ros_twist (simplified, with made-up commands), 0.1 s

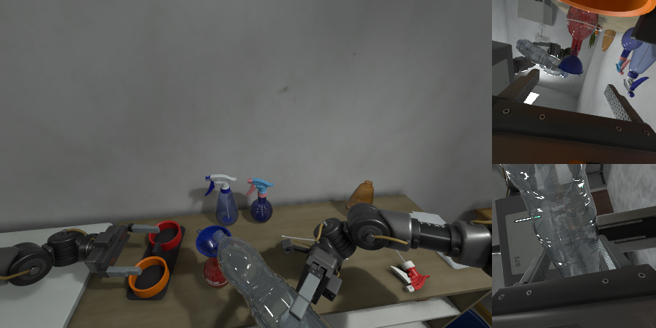R 289 -58 205, -85 53 0, 3 4 -100, 77. L 438 301 139, 8 -100 0, 100 8 0, 110. Camera 130 9 630, 83 8 -56, 10 -100 0

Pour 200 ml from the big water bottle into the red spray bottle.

right_twist: {linear: {x: 0.000, y: 0.000, z: 0.000}, angular: {x: 0.00, y: 0.00, z: 0.00}}
right_gripper: {position: 0.071}
left_twist: {linear: {x: 0.000, y: 0.000, z: 0.000}, angular: {x: 0.00, y: 0.00, z: 0.00}}
left_gripper: {position: 0.110}
